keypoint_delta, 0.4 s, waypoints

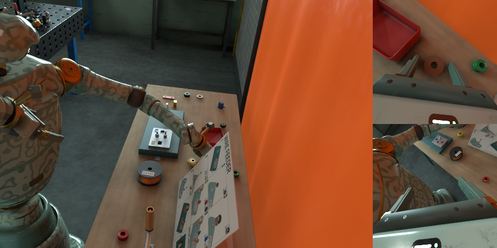R -340 526 753, 28 67 69, 79 25 -56, 110. L 210 870 1119, 64 70 31, 44 -1 -90, 73. Base. Camera 886, 5 54 84, 100 -9 0

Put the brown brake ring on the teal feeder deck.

R500500500 L500500499474500553524499449
